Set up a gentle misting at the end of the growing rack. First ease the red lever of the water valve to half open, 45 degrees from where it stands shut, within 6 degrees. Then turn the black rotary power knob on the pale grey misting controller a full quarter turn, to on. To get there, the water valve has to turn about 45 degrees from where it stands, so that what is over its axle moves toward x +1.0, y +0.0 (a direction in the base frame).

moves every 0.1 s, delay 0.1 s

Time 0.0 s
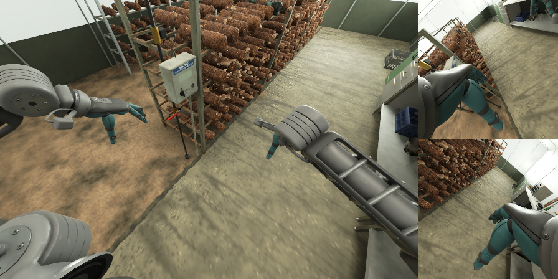C554 R560603321500600500562500578096t515488623i521606624m504606625r487607622e592567223 L434588326500600501438501422096t515512623i521394624m504394625r487393622e352564251

hold
B500503502
B500511509
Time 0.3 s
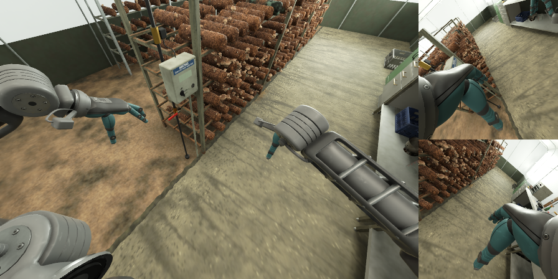C554 R560603321500600500562500578096t515488623i521606624m504606625r487607622e592567223 L434588326500600501438501422096t515512623i521394624m504394625r487393622e352564251

B500521518
B500533527
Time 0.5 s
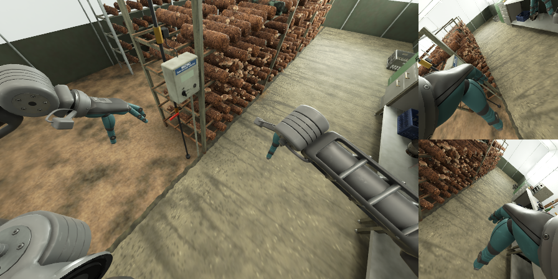C554 R560603321500600500562500578096t515488623i521606624m504606625r487607622e592567223 L434588326500600501438501422096t515512623i521394624m504394625r487393622e352564251

B501543535
B503551542
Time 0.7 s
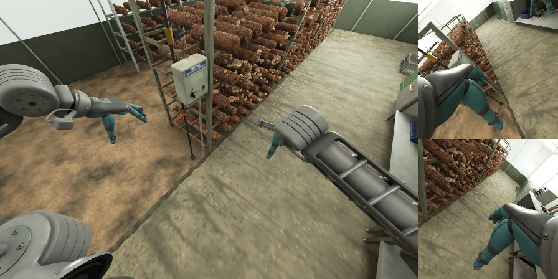C554 R560603321500600500562500578096t515488623i521606624m504606625r487607622e592567223 L434588326500600501438501422096t515512623i521394624m504394625r487393622e352564251

B504558548
B506564553
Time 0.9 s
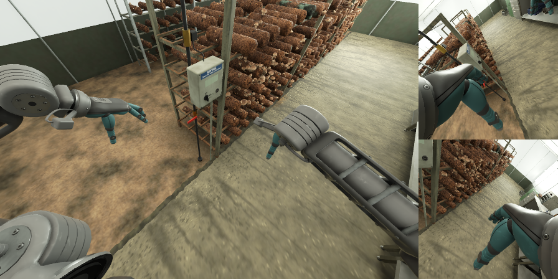C554 R560603321500600500562499578096t515488623i521606624m504606625r487607622e592567223 L434588326500600501438501422096t515512623i521394624m504394625r487393622e352564251

B510567555
B513568556
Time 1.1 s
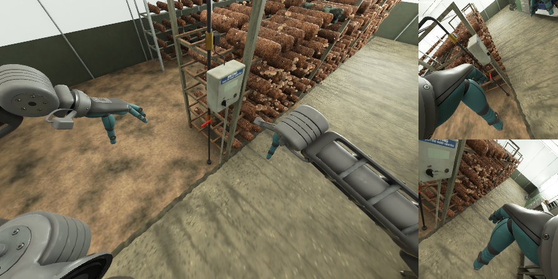C554 R559603321500600500562500578096t515488623i521606624m504606625r487607622e592567223 L434588326500600501438501422096t515512623i521394624m504394625r487393622e352564251

B515566556
B517563554
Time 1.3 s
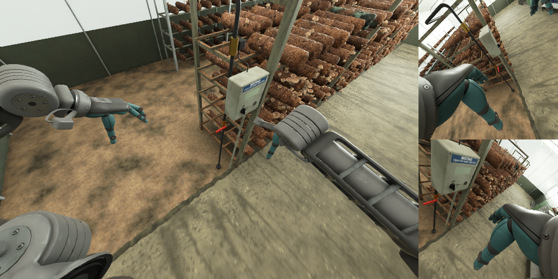C554 R560603321500600500562500578096t515488623i521606624m504606625r487607622e592567223 L434588326500600501438501422096t515512623i521394624m504394625r487393622e352564250

B518558550
B518552545
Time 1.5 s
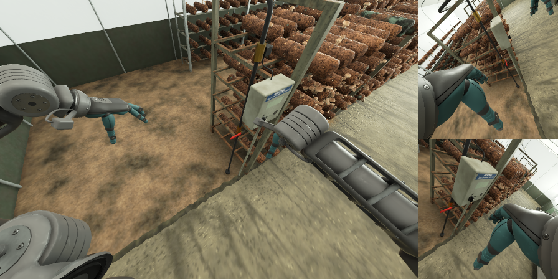C554 R559603321500600500562500578096t515488623i521606624m504606625r487607622e592567223 L434588326500600501438501422096t515512623i521394624m504394625r487393622e352564250

B517544539
B516535532
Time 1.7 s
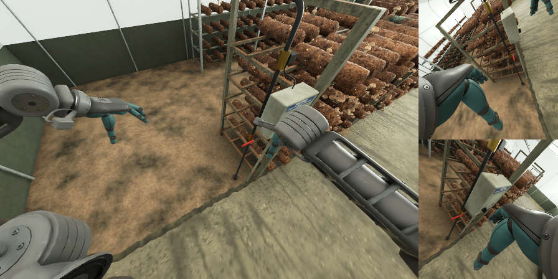C554 R559603321500600500562500578096t515488623i521606624m504606625r487607622e592567223 L434588326500600501438501422096t515512623i521394624m504394625r487393622e352564250

B512525524
B507515515
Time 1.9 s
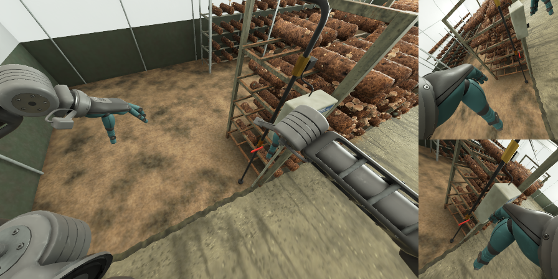C553 R560603321500600500562499578096t515488623i521606624m504606625r487607622e592567223 L434588326500600501438501422096t515512623i521394624m504394625r487393622e352564250

hold
hold
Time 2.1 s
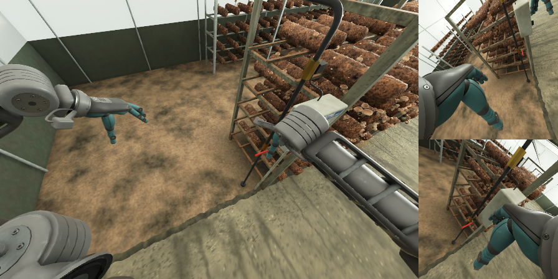C554 R559603321500600500562500578096t515488623i521606624m504606625r487607622e592567223 L434588326500600501438501422096t515512623i521394624m504394625r487393622e352564250

hold
hold
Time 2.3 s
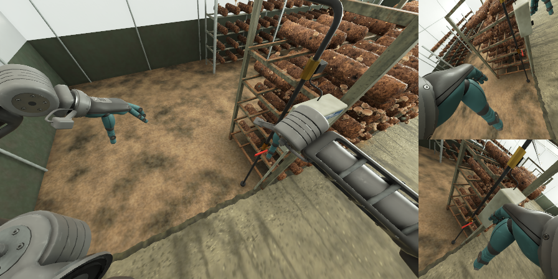C554 R560603321500600500562500578096t515488623i521606624m504606625r487607622e592567223 L434588326500600501438501422096t515512623i521394624m504394625r487393622e352564251

hold
hold
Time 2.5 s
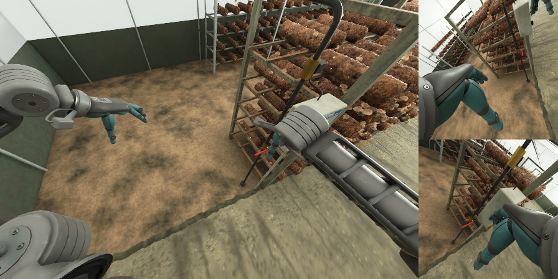C554 R560603321500600500562499578096t515488623i521606624m504606625r487607622e592567223 L434588326500600501438501422096t515512623i521394624m504394625r487393622e352564251

hold
R500502500 L500502500
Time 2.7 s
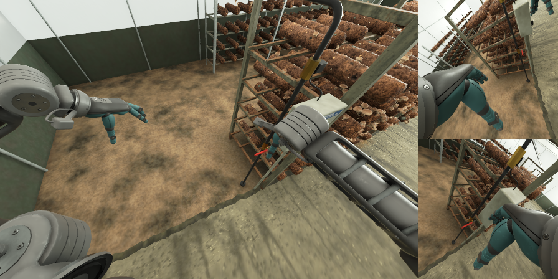C554 R560603321500600500562500578096t515488623i521606624m504606625r487607622e592567223 L434588326500600501438501422096t515512623i521394624m504394625r487393622e352564251

R500508500e500508500 L500507500e500508500
R500515500e500516500 L500515500e500516500
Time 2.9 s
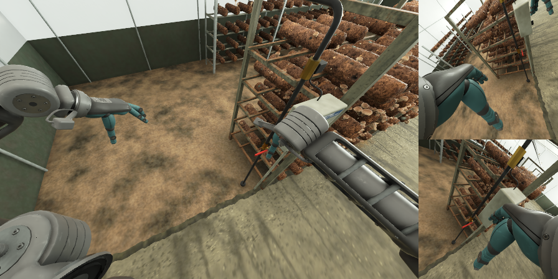C554 R560604321500600501562499578096t515488623i521606624m504606625r487607622e592567223 L434588326500600501438501422096t515512623i521394624m504394625r487393622e352564250

R500522500e500522500 L500522500e500523501
R500525500e500524500 L500526500e500523499
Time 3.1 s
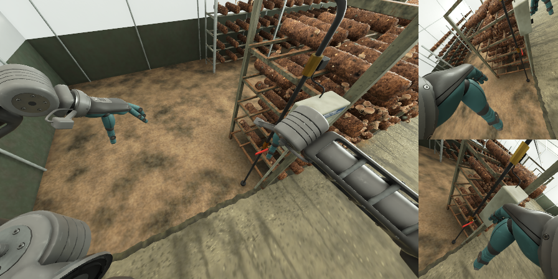C554 R560603321500600500562500578096t515488623i521606624m504606625r487607622e592567223 L434588326500600501438501422096t515512623i521394624m504394625r487393622e352563251

R500529500e500526500 L500529500e500523497
R500528499e500525500 L500527499e500523498
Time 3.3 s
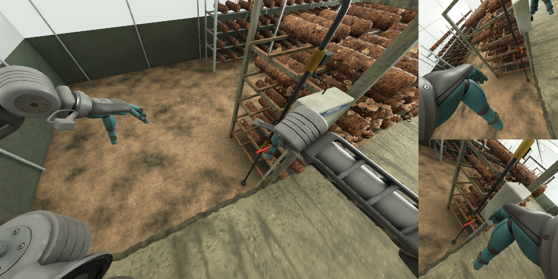C554 R560605321500600500562500578096t515488623i521606624m504606625r487607622e592568223 L434589326500600501438501422096t515512623i521394624m504394625r487393622e352563250

R500523500e500523500 L500523500e500524500
R500522500e500523500 L500523500e500524500
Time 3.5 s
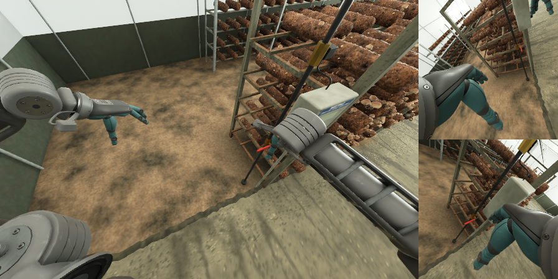C554 R560605321500600500562500578096t515488623i521606624m504606625r487607622e592568223 L434589326500600501438501422096t515512623i521394624m504394625r487393622e352563250

R500522500e500522500 L500522500e500523500
R500522500e500522500 L500522500e500523501
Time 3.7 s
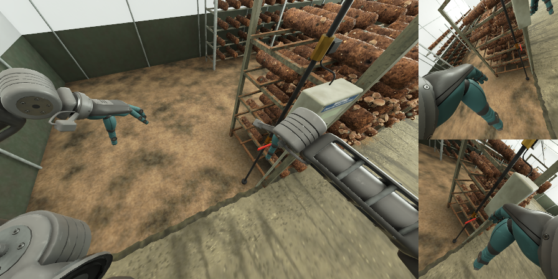C554 R559605321500600500562500578096t515488623i521606624m504606625r487607622e592568223 L434590326500600501438501422096t515512623i521394624m504394625r487393622e352564250

R500520500e500520500 L500520500e500521501
R500518500e500518500 L500517500e500518500
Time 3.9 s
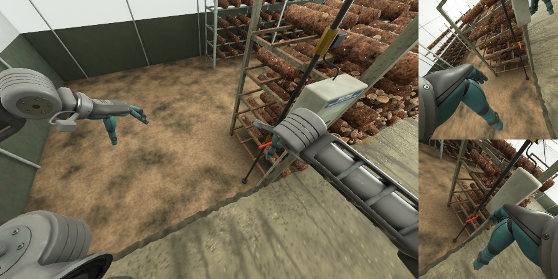C554 R560605321500600500562500578096t515488623i521606624m504606625r487607622e592568223 L434590326500600501438501422096t515512623i521394624m504394625r487393622e352564250

R500513500e500516500 L500513500e500517501
R500506500e499511500 L500507500e500512502
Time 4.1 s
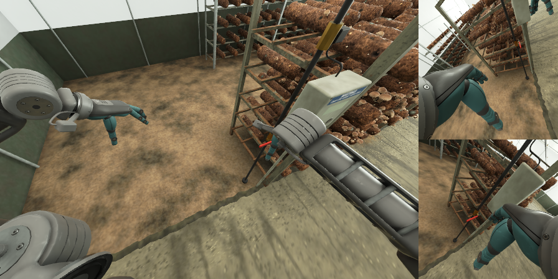C554 R560605321500600500562500578096t515488623i521606624m504606625r487607622e592568223 L434589326500600501438501422096t515512623i521394624m504394625r487393622e352564250

Le500506502
hold
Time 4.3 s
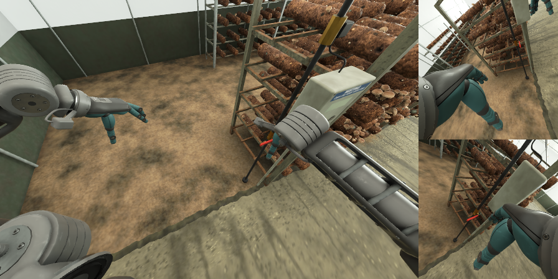C554 R560603321500600500562499578096t515488623i521606624m504606625r487607622e592567223 L434587326500600501438501422096t515512623i521394624m504394625r487393622e352563251

R500501500
hold
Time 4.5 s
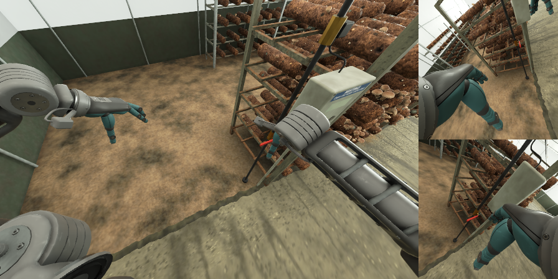C554 R560603321500600500562499578096t515488623i521606624m504606625r487607622e592567223 L434588326500600501438501422096t515512623i521394624m504394625r487393622e352564251

Rt500504501i500496501m500495500r500495500 L501501500t500496501i500504501m500505500r500505500
R504501500502501502500t500512501i500488501m500488500r500488500 L508506502499499498500
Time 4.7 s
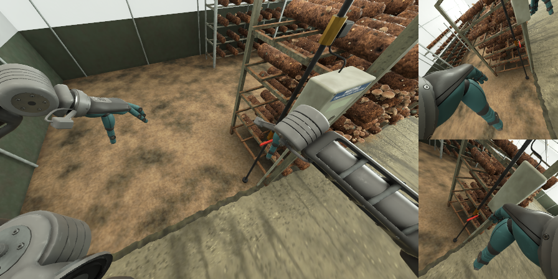C554 R560603321500600500562500578096t515489623i521605625m504605625r487606622e592567223 L434588326500600501438501422096t515511623i521395625m504395625r487394622e352564251

R509501500505502504500t500511501i500486501m500488500r500488500 L517513505498498497500i500507501m500505500r500505500
R516502499508502506500t500513500i500488500m500488500r500488500 L529522507498497495500t500493500i500506500m500505500r500505500
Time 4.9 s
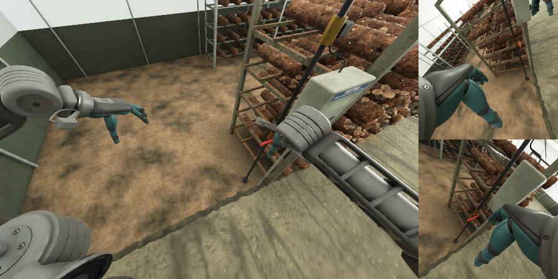C554 R561603321498600504563499577082t515498624i521594626m504596625r488596622e594568221 L438590327502600499439501421094t515508624i521399625m504399625r488398622e352563253

R521502498510503508500t500512500i500489500m500488500r500488500 L538529510497496493500t500494500i500505500m500505500r500505500
R525503497512504509500t500512500i500489500m500488500r500488500 L542533510497496492500t500494500i500504500m500505500r500505500
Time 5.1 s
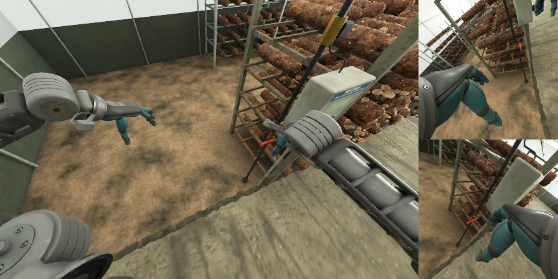C554 R565604321492599511565497576069t515505624i521588626m504589625r488589622e597571217 L446596329507600497441502419085t515503624i521404625m504402625r488402622e353561260

R526503497512504509500t500504500i500499500m500499500r500494500 L542533511497496492500t500495500i500505500m500505500r500505500
R527504496512503509500t501517498i500492499m500496499r500495500 L542533510497496492500t500494500i500505500m500505500r500505500
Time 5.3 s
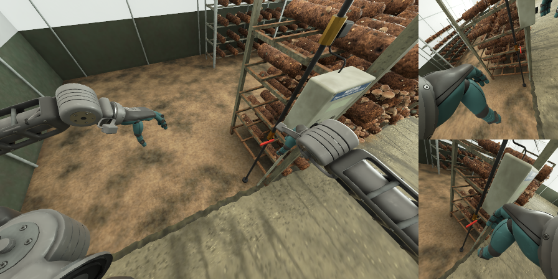C554 R570604321486597520567495574058t515510624i521583626m504584625r488583622e601574211 L455603331513599495443503418080t515501624i521406626m504405625r488404622e355561268

R528504495512503509500t500504500i500497500m500496500r500497500 L542533510497496492500t500494500i500504500m500505500r500505500
R528503495512504509500i500496500m500495500 L542533510497496493500t500494500i500505500m500505500r500505500
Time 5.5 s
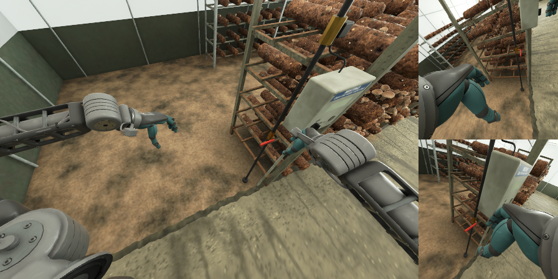C554 R576605320480594529569493572047t516519624i521579625m504582625r488581622e604577205 L464610333519598493446505416073t515497624i521409625m504408625r488408622e358562278

R529504495512504509500m500497500 L542533510497496493500t500494500i500505500m500505500r500505500
R529504495512504509500 L542533511498496493500t500495500i500505500m500505500r500505500
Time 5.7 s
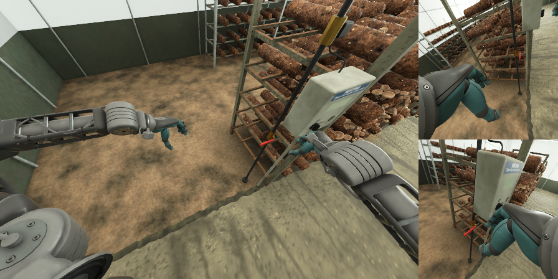C554 R582605319475589537572491569050t515515624i521579625m504580625r488580622e606580198 L473617335524597491449505414067t515494624i521413625m504411625r488411622e363564288

R529504494512504509500m500499500 L542533511498496493500t500495500i500505500m500505500r500505500
R529504494512504509500 L541534510497496493500t500495500i500505500m500505500r500505500
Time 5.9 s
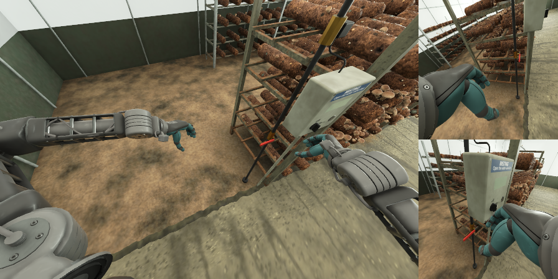C554 R587606319471584545574490566050t515514624i521579625m504580625r488580622e608583193 L483624338529595490451506413061t515491624i521415625m504414625r488414622e368568297

R529504495512503509500 L541534510497496493500t500495500i500505500m500505500r500505500
R528504496512503510500 L542533510497496493500t500496500i500505500m500505500r500505500
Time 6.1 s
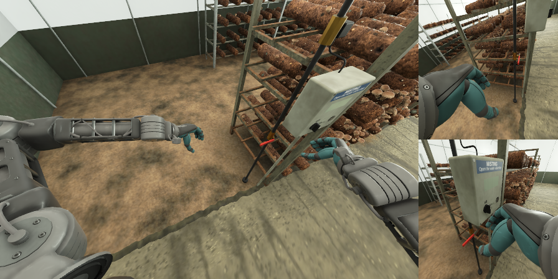C554 R593606318466578553576490564050t515514624i521579625m504579625r488580622e609586187 L491631340534593489454506411055t515488624i521419625m504417625r488417622e375573304

R527505496512504509500 L542533510498496492500t500496500i500505500m500505500r500505500
R526504496512504509500 L541533511498496492500t500496500i500505500m500505500r500505500e535521525
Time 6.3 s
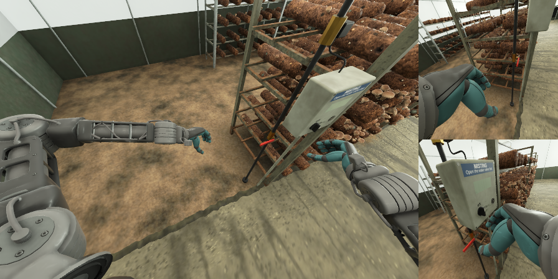C554 R599607317463570561579490561050t515514624i521579625m504579625r488580622e609588183 L501637342540591488457507410050t515485624i521422625m504420625r488420622e382578310

R524505496512504509500 L541533511497496493500t500496500i500505500m500505500r500505500e537524522
R523504498512504509500 L542532511497496493500t500496500i500505500m500505500r500505500e539526519
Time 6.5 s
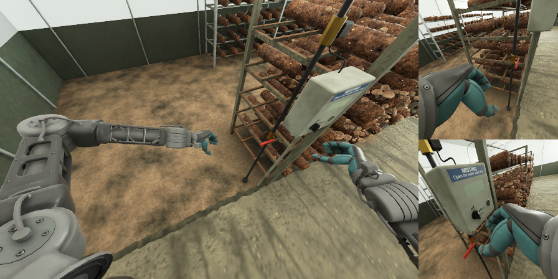C554 R604608317460562567581490558050t515514624i521579625m504579625r488580622e609591179 L510644344545588487460507409044t515483624i521425625m504423625r488423622e390583315

R522505499512504509500 L542534510497496492500t500496500i500505500m500505500r500505500
R520504501512504509500 L542533511497496492500t500496500i500505500m500505500r500505500
